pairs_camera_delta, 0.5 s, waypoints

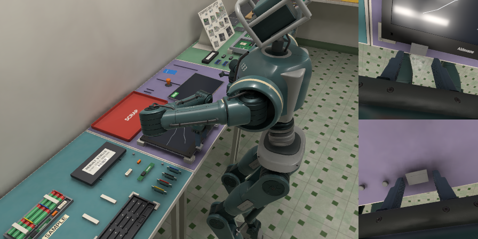R 298 -108 1679, 2 79 61, 47 -55 69, 54. L 96 87 1316, 1 80 60, 47 -53 70, 54. Base. Camera 937, -1 -80 -60

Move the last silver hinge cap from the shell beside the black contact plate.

R: position x=-1 y=-22 z=-18 | base forward=+0 left=+0 turn_left=+0.0
